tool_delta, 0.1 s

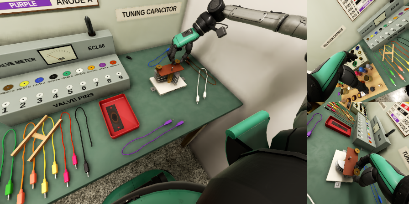R 137 358 490, 1 100 -1, -99 1 -13, 18, tips 15 31 124, 24 64 125, 6 64 125, -10 43 56, -22 42 51. L -454 190 -25, 0 100 0, 46 0 -89, 96, tips 15 12 123, 21 -106 124, 4 -106 125, -13 -107 122, -28 -104 102. Base. Head -28 47. Camera 1260, 6 81 58, 100 -7 0

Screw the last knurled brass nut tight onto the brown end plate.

R502500501499499556485t502511497i499495499m500493497r500500500l501499501 L500500500500500500500 B500500500
